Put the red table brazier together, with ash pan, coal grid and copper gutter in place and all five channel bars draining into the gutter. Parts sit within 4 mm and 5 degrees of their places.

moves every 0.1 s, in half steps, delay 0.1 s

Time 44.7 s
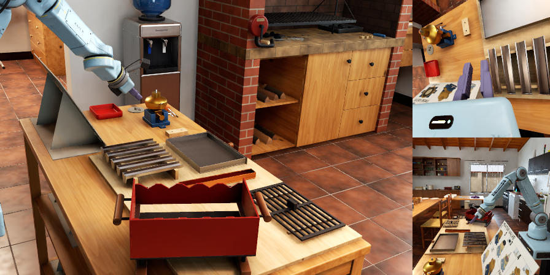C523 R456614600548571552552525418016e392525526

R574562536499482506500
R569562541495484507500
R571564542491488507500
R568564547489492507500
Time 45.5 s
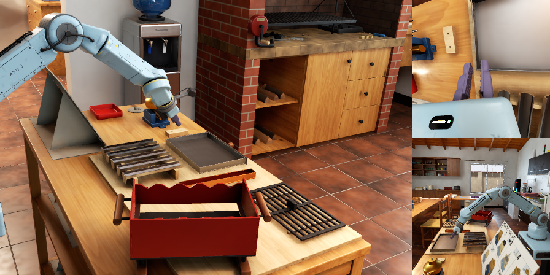C523 R486642620535584542558516420016e406560562

R531538545475516495500
R516522536481512494500
R509512523487508495500
R505506511492506497500
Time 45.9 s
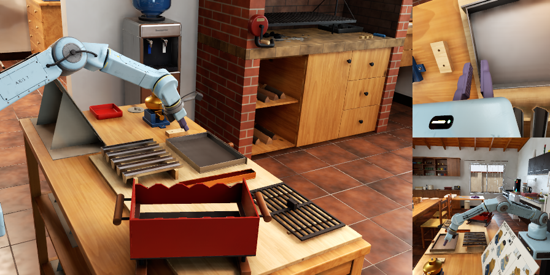C523 R490649627540588525551501414016e403577575

R501502506
hold
hold
R498516504502500500500
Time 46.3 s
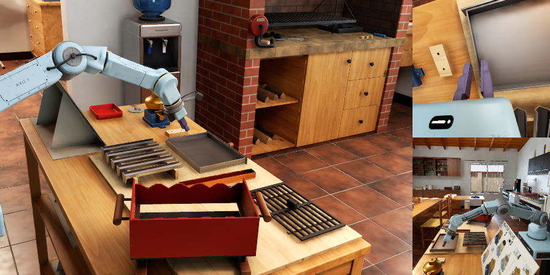C523 R490649628541588523550500413016e403579576

R497532508
R497540508502500502500
R497536506
R498526504
